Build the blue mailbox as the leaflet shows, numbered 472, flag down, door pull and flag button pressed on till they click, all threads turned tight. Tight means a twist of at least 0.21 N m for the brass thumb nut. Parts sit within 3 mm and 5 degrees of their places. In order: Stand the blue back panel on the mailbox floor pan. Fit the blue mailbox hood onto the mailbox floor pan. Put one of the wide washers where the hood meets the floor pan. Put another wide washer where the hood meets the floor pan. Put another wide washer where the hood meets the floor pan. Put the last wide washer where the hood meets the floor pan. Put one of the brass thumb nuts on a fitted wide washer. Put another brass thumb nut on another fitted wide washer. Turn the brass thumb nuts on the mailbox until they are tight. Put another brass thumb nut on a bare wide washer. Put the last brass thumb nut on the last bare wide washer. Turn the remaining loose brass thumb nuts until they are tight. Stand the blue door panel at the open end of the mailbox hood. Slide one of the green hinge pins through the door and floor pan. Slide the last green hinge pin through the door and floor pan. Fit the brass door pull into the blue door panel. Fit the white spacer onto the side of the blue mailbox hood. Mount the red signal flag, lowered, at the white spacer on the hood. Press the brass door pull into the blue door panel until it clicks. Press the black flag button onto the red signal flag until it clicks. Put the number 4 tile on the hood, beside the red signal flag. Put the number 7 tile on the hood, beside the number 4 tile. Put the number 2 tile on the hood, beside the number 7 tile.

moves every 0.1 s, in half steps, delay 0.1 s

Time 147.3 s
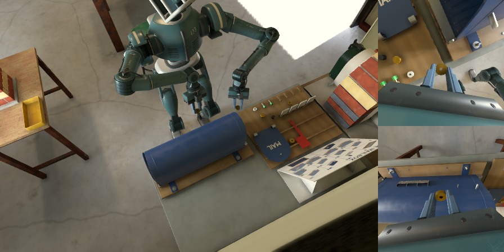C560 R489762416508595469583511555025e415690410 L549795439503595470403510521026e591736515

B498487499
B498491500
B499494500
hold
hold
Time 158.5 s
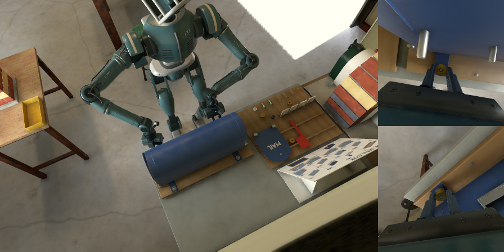C560 R431809381512596473596482479027e364720420 L522810422522592468403517480027e567751487

R500500500503518492510 L500498500505518493510
R500500500495464509507 L500498500492466512507
R500500500490422522500e504486495 L501498498482424526500e491530514
R500500500488402528500 L503500499478404532500
R500500500488398528500 L503500499477400534500
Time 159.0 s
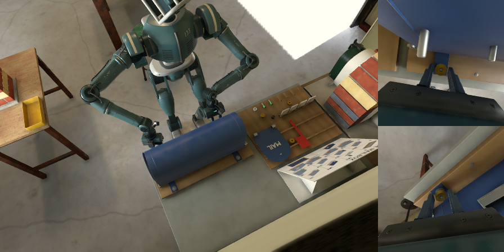C560 R431809381513595473598491515034e364719420 L522810422523592468415503447034e565756489

R500500500488396528500 L502500501476400536500e481542523
R500500500485396529500 L500498500476402536500
R500500500485398529500e509482493 L501498498477402534500
R500500500489412526490 L500500500480414531490
R501500498498480506500 L500502500495480507500
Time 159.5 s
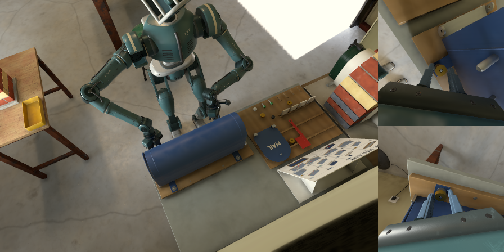C560 R431809381513595473548518586029e366715418 L522810422523592468489470405034e559766496

R499502502507554486500 L500502500511554481500e518476485
R500502500512594472500 L499500497520592467500
R500502500515604471500e494512504 L498500499524600464500
R499502502515604471500 L497500501524598464500
R499502502513602471500 L499500502523598466500
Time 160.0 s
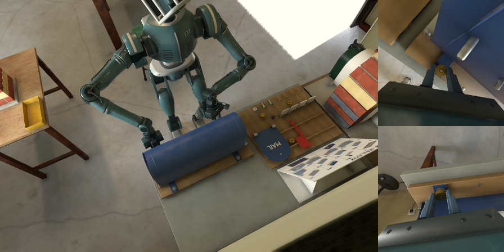C560 R431809381513595473594497533026e365718419 L522810422523592468425495433027e564758491

R501500503513602471500 L499500502523598466500e517454476
R501500503512596472500 L499500502520592467500
R500500500509562482500 L499500502514560478500
R500500500503518492510 L499500502505518491510
R500500500497464509507 L500500500494466511507
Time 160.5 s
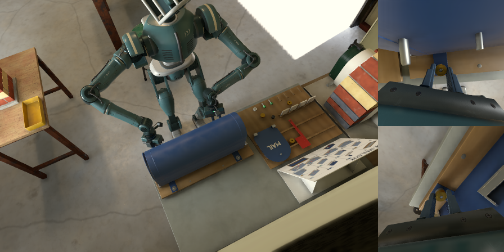C560 R431809381513595473593479470028e364721420 L522810422523592468403520489029e567750487

R500500500490422522500e506486496 L500500500482424526500e490532516
R500498500486402527500 L503500499477404534500
R500498500486398527500 L503500499476400536500
R500500500488396528500 L502500501476400536500e482540521
R501500498487396529500e512480490 L500500500477402534500
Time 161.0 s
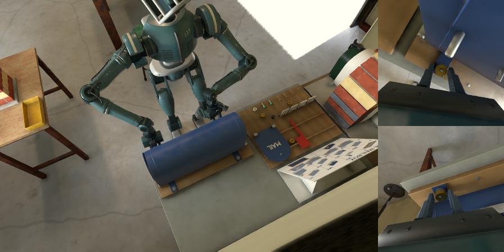C560 R431809381513595473586502551034e365718419 L522810422523592468440487421034e563760492

R501500498487398529500 L501498498477402534500
R500500500488404528500 L501498498480408533500
R499500502492438516500 L502500501486440522500
R500500500 L500500500
R500500500499496502500
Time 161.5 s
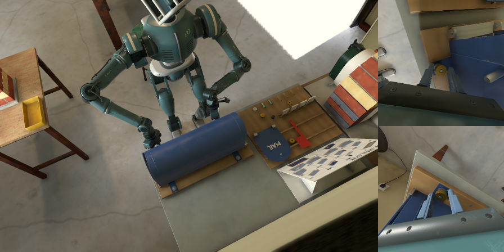C560 R431809381514595473536520591034e366715418 L522810422523592468501467406034e558768496

hold
R500500500
R500500500500504500490 L500500500501502498490
R500500500501516496500 L500502500504514495500
R500500500503526492500 L500502500505526491500
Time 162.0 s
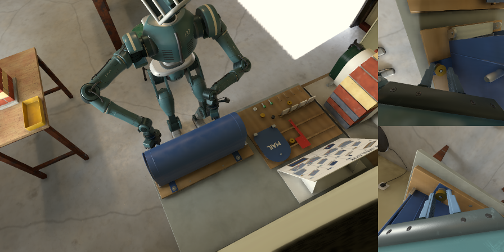C560 R431809381513595473540520589027e366715418 L522810422523592468497468405028e558768496

R502500501504532489500 L498500499506532489500e512480491
R502500501506534489500 L498500499508534488500
R502502501506534489500 L497500501508534488500
R502502501506538489500 L497502501509538486500
R502502501508562484500 L497502501514560479500
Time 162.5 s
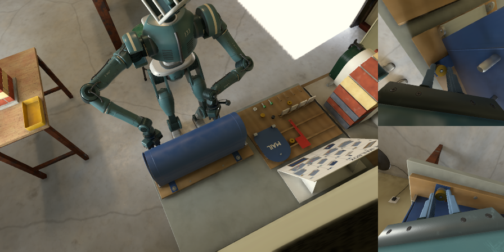C560 R431809381513595473567511573026e366716419 L522810422523592468465477409027e561764494

R502502501511586476500 L497502501521584471500
R502502501513598471500 L497502503523596466500e520456473
R502500501513602469500 L497500503524598464500
R502500501513602471500e497508503 L497500503524598464500
R502500501512596472500 L497500501522592468500
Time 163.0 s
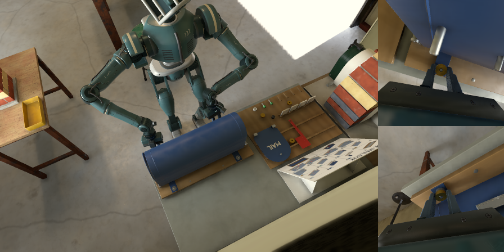C560 R431809381513595473599486497027e364720420 L522810422523592468407511464027e566753488

R502500501509562482500 L500498500514560479500
R500500500503520492510 L500498500505518493510
R500500500495464507507 L501496498492464512507
R498502499491420520500 L501498498482424526500e491530514
R500500500488400528500 L500500500477404534500
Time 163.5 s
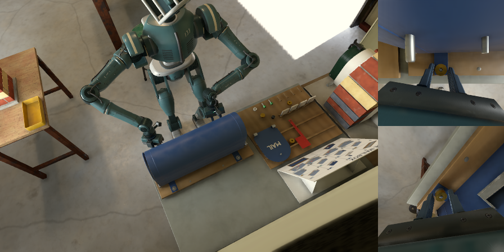C560 R431809381513595473599485497034e364720420 L522810422523592468407510464034e566753488

R500500500485398529500e506484494 L503500499477400534500
R500500500485398529500 L503500499476400536500
R500500500487398529500 L501500498476402536500e479540522
R500500500487398529500 L500500500477402534500
R500500500489410526490 L500498500481414529490
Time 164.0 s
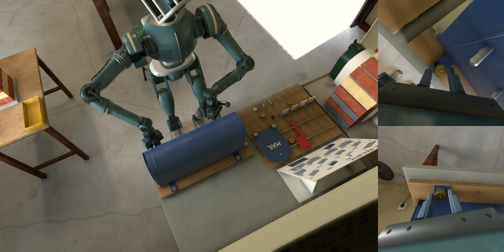C560 R431809381513595473561514578034e366716418 L522810422523592468473474407034e561764494

R500500500498480506500 L500500500495480507500
R500500500508556484500 L500500500511554481500e520472486
R500500500512594472500e494508504 L498500499520592467500
R500500500513602471500 L498500499524600464500
R500502500512602472500 L498500499524600464500
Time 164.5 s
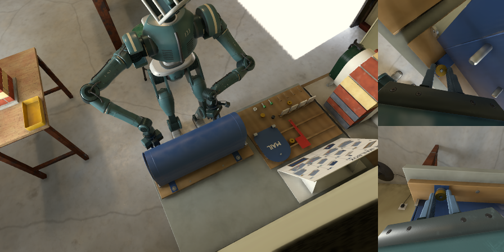C560 R431809381513595473587502550026e365717419 L522810422523592468439488422027e563760492

R500502500515602471500 L500502500523598466500
R502502501515602471500 L499502502523598466500e517454476
R500500500512596472500 L499500502522592468500
R500500500507562481500 L499500502514560478500
R500500500503520492510 L499500502505518493507
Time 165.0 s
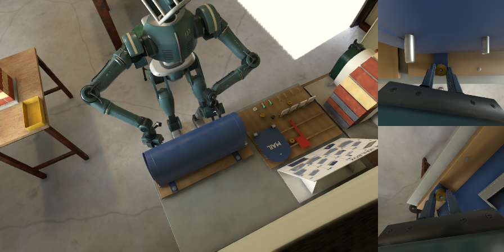C560 R431809381513595473593479471027e364721420 L522810422522592468403520489027e567750486

R500500500495464509507 L500500500492466512500
R500500500490422522500e506486494 L500498500482424526500
R500500500488400528500 L503500499480404533500
R501500498488398528500 L503500499479400535500e484542522
R500500500485398529500 L503500499476400536500
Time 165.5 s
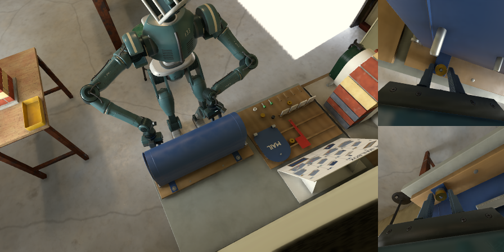C560 R431810381513596473594497534034e365718419 L522810422523592468426495433034e564758491

R500500500485398529500 L500498500475402536500
R500500500487396529500e509480493 L500500500477402534500e476540521
R500500500489410526490 L501500498481414529490
R500500500498480506500 L501500498495480507500
R499500502508556484500 L499500502511554481500
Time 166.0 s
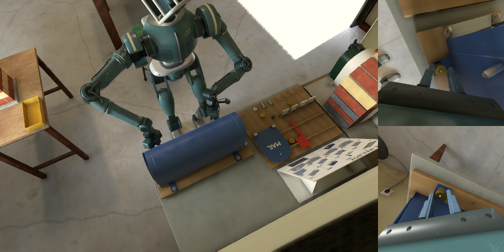C560 R431809381513595473549518586028e366715418 L522810422523592468488470405029e559766495

R500500500514594473500 L498498499520592467500e528456476
R500502500513602471500 L498500499524600464500
R500502500512604472500 L498500499524600464500
R500502500515604471500e497510503 L500502500523598466500
R500500500515602471500 L499502502523598466500
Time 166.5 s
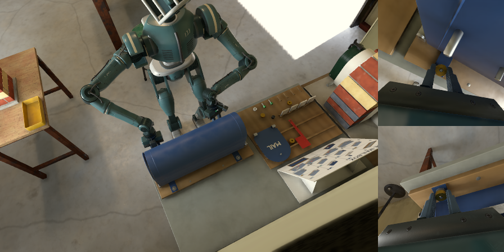C560 R431810381512595473597494524026e364719420 L522810422523592468420499441026e564758491

R500498500512594472500 L499500502520592467500e513456477
R500498500507560481500 L499500502514558478500
R500500500503524492500 L499500502506522489500
hold
hold
